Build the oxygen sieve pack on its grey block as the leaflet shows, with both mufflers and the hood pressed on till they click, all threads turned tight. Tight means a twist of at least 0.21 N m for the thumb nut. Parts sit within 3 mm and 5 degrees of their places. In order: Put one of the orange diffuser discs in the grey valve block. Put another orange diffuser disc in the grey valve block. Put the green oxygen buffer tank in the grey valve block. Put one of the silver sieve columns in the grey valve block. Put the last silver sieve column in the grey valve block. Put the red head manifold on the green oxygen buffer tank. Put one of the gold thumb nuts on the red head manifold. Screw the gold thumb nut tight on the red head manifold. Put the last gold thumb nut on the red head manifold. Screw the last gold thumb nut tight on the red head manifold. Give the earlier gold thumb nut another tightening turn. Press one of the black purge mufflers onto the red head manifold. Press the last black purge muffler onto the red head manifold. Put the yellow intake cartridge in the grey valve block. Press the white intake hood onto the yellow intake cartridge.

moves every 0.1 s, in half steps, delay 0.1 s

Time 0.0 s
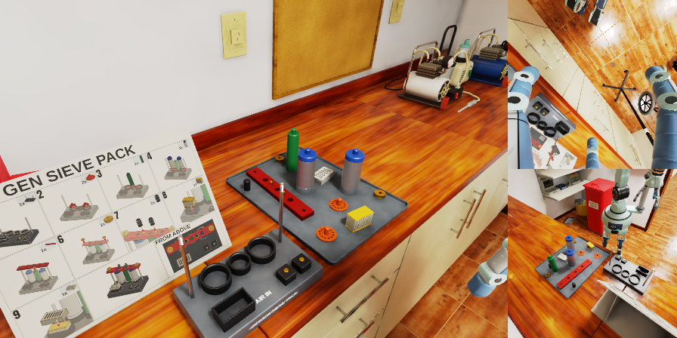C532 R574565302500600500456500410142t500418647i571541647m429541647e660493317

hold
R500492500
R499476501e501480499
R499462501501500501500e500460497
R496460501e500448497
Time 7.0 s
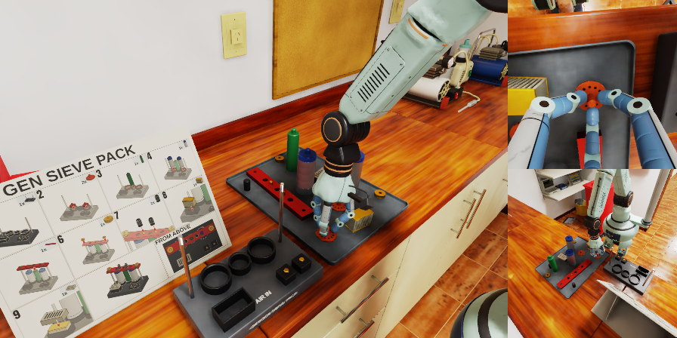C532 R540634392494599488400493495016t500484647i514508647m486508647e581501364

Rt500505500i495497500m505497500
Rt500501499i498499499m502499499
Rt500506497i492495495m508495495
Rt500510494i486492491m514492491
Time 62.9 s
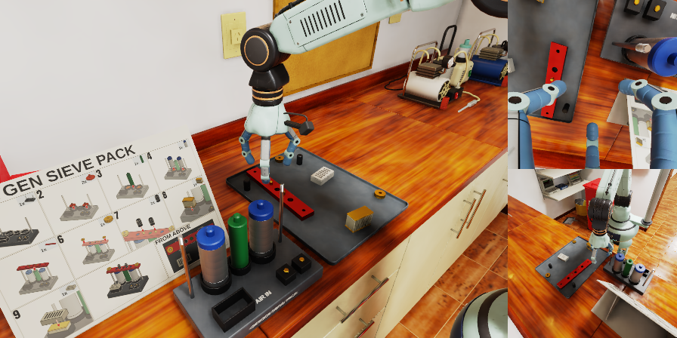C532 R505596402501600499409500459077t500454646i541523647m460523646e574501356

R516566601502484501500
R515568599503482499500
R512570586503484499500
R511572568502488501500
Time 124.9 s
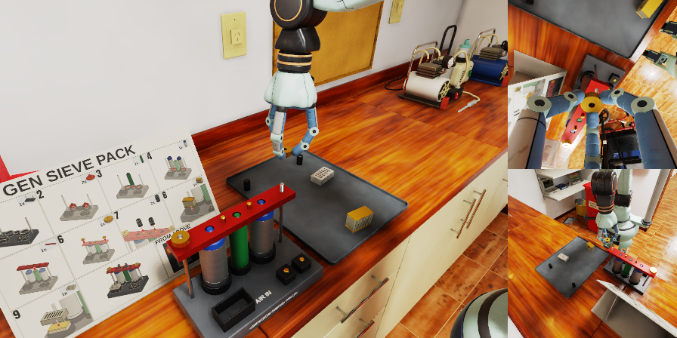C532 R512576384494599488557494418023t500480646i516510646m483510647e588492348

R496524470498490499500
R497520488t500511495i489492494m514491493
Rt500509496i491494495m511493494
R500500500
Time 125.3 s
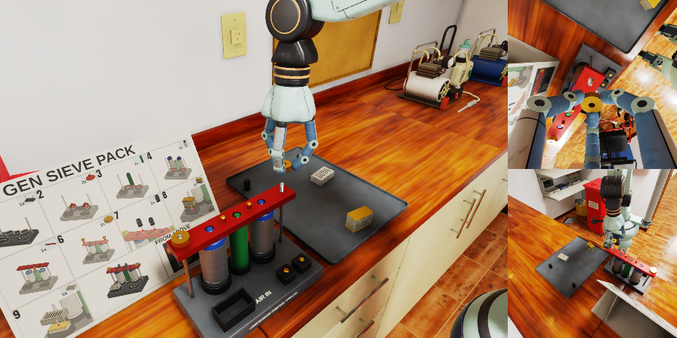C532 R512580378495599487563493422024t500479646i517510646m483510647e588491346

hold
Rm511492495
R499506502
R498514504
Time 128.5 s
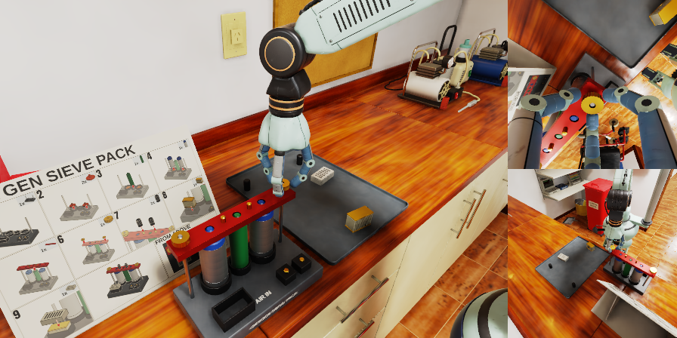C532 R511591379498600497570499429034t500474646i521512646m478512647e584493346

Rt500504501i497498501m505497500
R500500500500502500500i497498501m505497500
R501500498503504499500t500505500i497498500
R501498498503504499500t500506500i495497500m505497500
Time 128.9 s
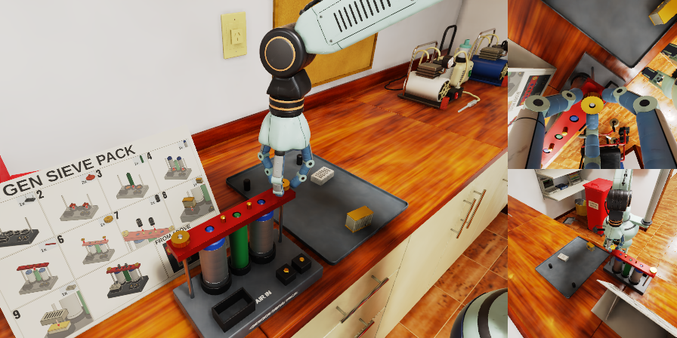C532 R511591379498600497569499428029t500478647i520511647m481511647e584493346

R498498499503504499500t500502500i495497500m505497500
R500498500503504497500t500502499i499500499m502499499
R501500498503512497500t500507497i493496496m508496496
R500500500503548499500t500512494i487493492m514492492
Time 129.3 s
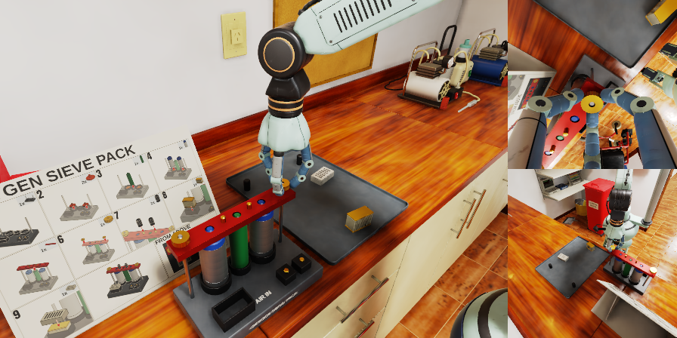C532 R511591378500600499567500425026t500478648i518511647m482510648e584492346

R500500500502586501500t500514494i485492493m515491492
R500498500500602500500i485492492m514490492
R500498500500606500500t500514494i483491492m515489491
R500498500500608500500
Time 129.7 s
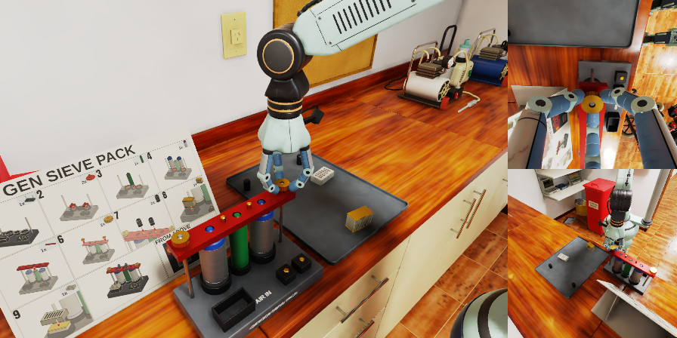C532 R511591378500600500510500400024t500480647i518510646m484510647e583493345

R501498498500608500500
R501498498500608500500
R500498500500608500500
R502498501500608500500
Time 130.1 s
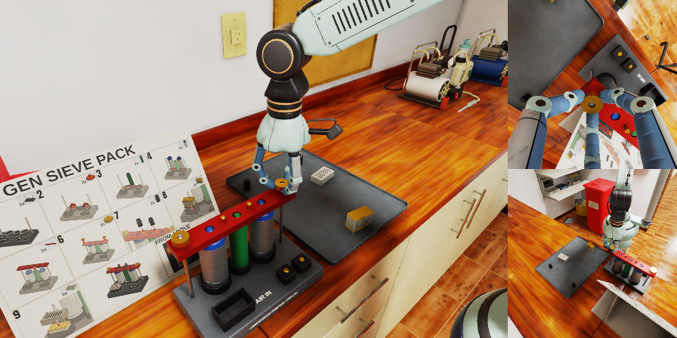C532 R511591378500600500434500425023t500480647i517509646m483510646e583493345

R503498499502608501500
R501498498502608501500
R501498498499608502500
R501498498499608502500
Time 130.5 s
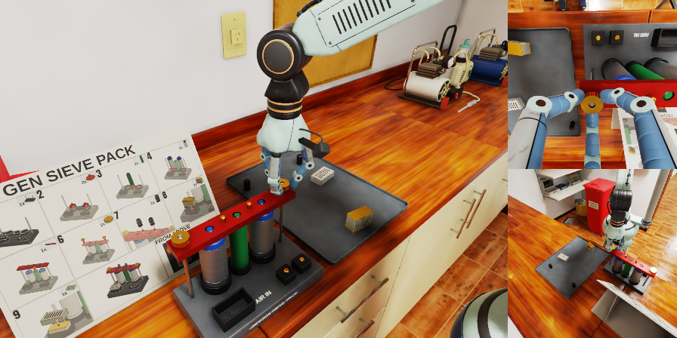C532 R511591379500600500400500497023t500480647i517510646m483510647e583493345

R501498498500606500500
R501498498500608500500
R501498498500608500500
R501498498500608500500
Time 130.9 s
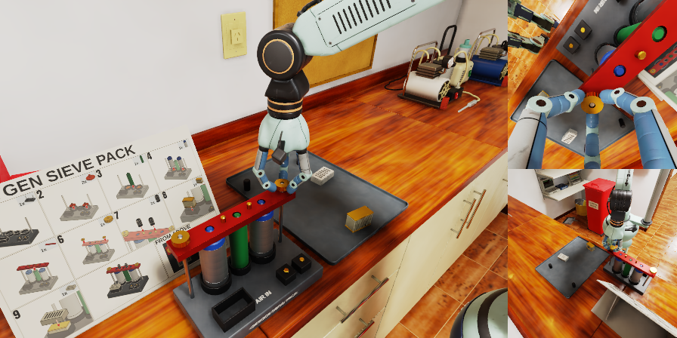C532 R511591379500600500429500570023t500480647i517510646m483510647e583493345

R501500498500608500500
R501500498500608500500
R501498498500608500500
R501498498502608501500
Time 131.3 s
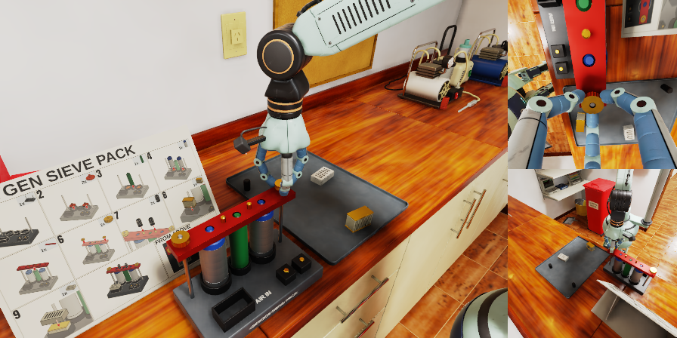C532 R511591379500600500502500600023t500480647i517510647m483510647e583493346

R501498498502608501500
R501498498499606502500
R500500500499606502500
R500500500500608500500
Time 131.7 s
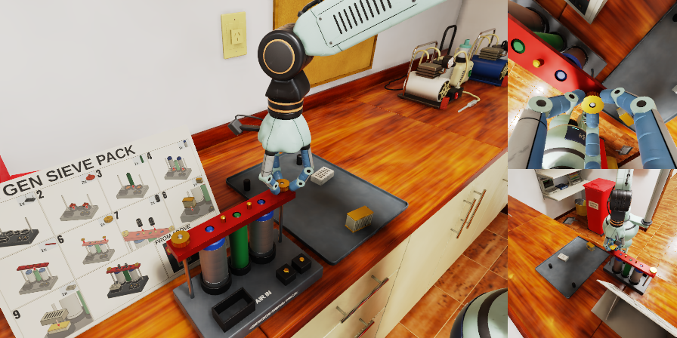C532 R511591379500600500574500567023t500480647i517510647m483510647e584492345

R501498498500608500500i484491491m515488491
R500498500500608500500
R500500500500600500500
R501500498500562500500
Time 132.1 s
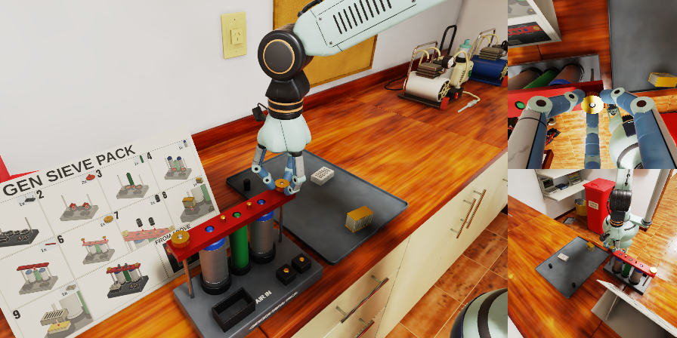C532 R511592379500600500600500493023t500480647i517510646m483510647e584492345

R501498498500522500500
hold
hold
R500498500500498500500t500510496i488493494m512491494
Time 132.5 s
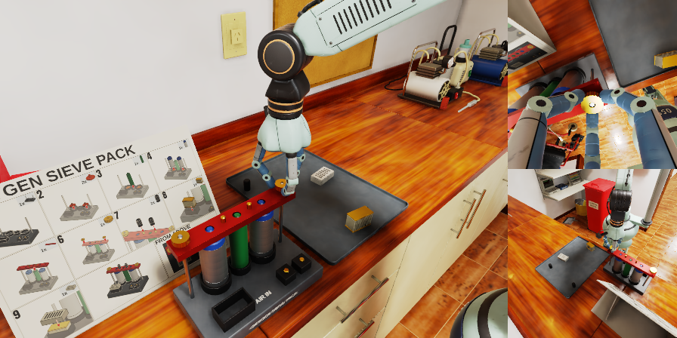C532 R511592379500600500597500475023t500480647i517510646m483510646e584492345

R500498500500488500500t500504498i496498498m504497498
R500498500500454500500t500499500i501500500m499501500
R500498500500418500500t500497500i503501500m497502500
R501500498500400500500t500495500i504502500m496503500
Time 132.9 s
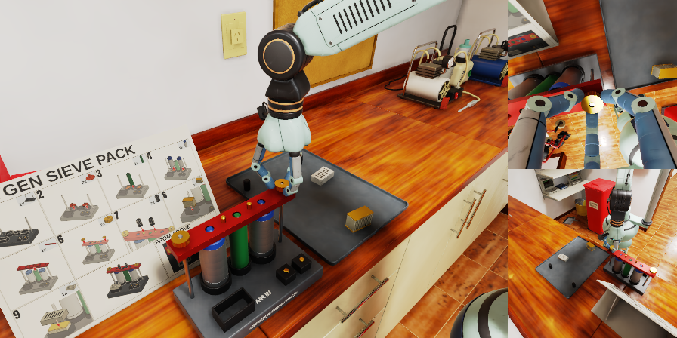C532 R511591379500600500600500499027t500478647i518511647m481510647e584492345

R501500498500396500500t500494499i505502499m495503499
R500500500500396500500t500496500i504502500
R500500500500396500500t500499500i502501500m498501500
R500500500500396500500
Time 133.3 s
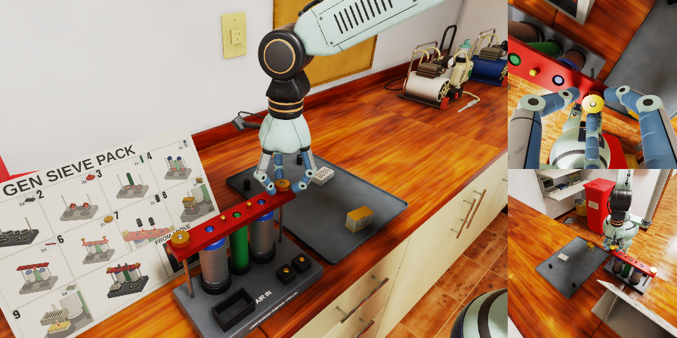C532 R511591378500600500572500570038t500472647i523513646m477513646e584492345

R500500500501396498500
R500500500501396498500
R500500500498396499500
R500500500498396499500
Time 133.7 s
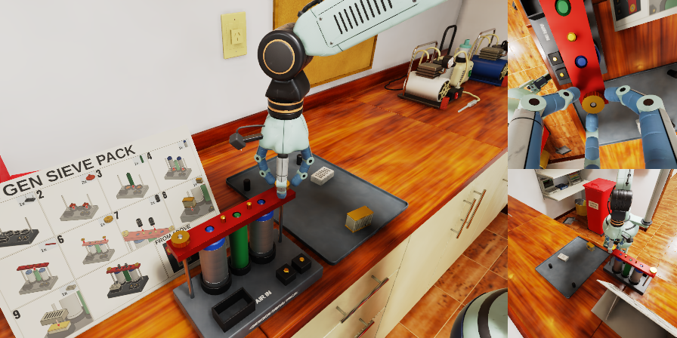C532 R511591378500600500502500600038t500473647i523513646m476513647e584492345

R499500502500396500500
R500500500500396500500
R500500500500398500500
R500500500500398500500
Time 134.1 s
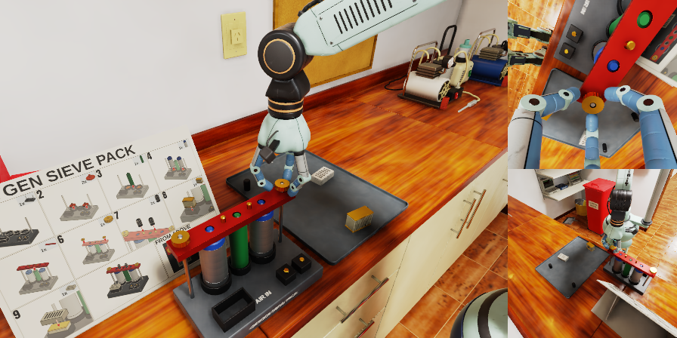C532 R511591378500600500430500572038t500473647i523513646m476513647e584492345

R500500500501398498500
R500500500501396498500
R500500500498396499500
R500500500498398499500
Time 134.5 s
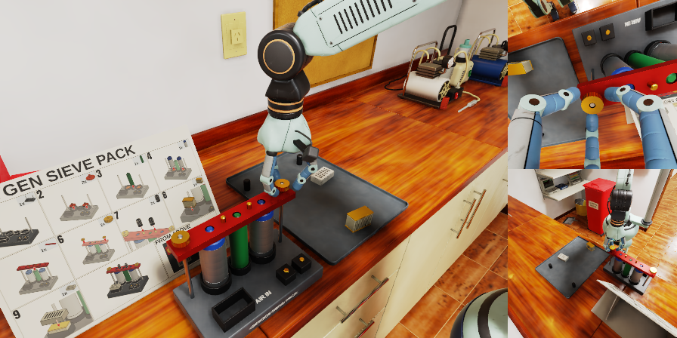C532 R511591378500600500400500502038t500473647i523513646m476513647e584492345

R500500500500398500500
R500500500500398500500
R500500500500396500500
R500500500500396500500
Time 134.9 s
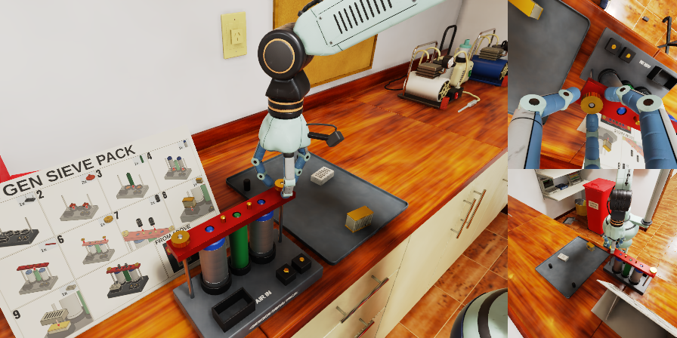C532 R511591378500600500428500431038t500473647i523513646m476513647e584492345

R500500500500398500500
R500500500500396500500
R500500500500396500500
R500500500500396500500
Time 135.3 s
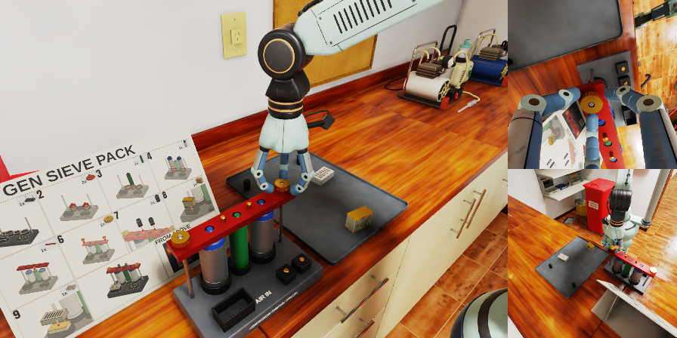C532 R511591378500600500497500400038t500473647i523513646m476513647e584492345

R500500500500396500500
R500500500500396500500
R500500500500404500500
R500500500500440500500
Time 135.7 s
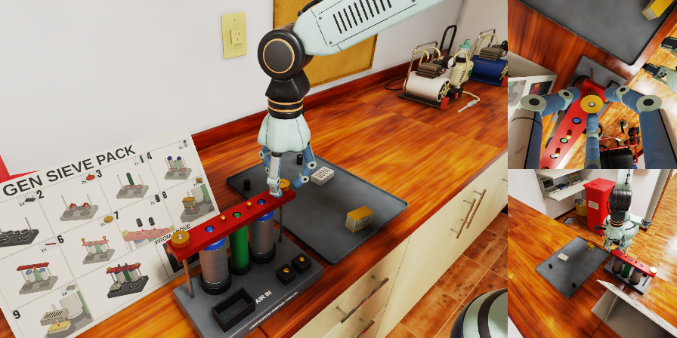C532 R511591378500600500569500427038t500473647i523513646m476513647e584493345

R500500500502480501500
hold
hold
R500500500500502500500t500506500i496498500m504498500
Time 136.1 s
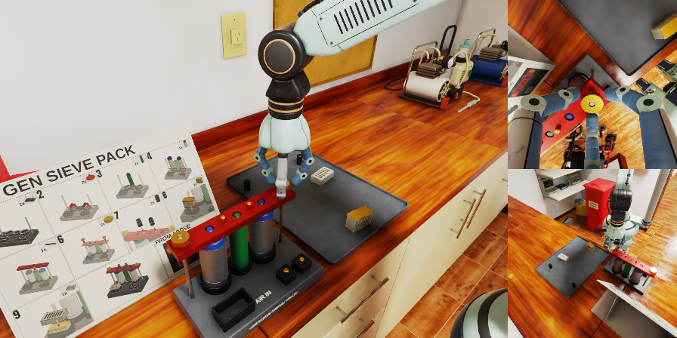C532 R511591378500600500580500440038t500473647i523513646m476513647e584492345

R500500500498504499500
R500500500498506499500t500506500i496497500m505498500
Rt500501500i496497500m505498500
R500500500500504500500i496497500m504498500
